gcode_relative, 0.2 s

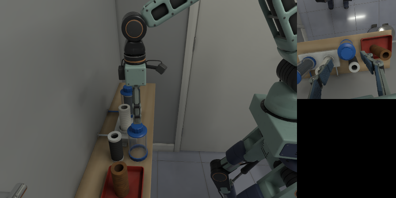R 555 107 225, 1 1 -100, -23 97 0, 85. Base. Camera 434 610 611, 13 -83 -55, -99 -16 0

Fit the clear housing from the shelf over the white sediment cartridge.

G91 G1 X0.5 Y0.3 Z-0.3
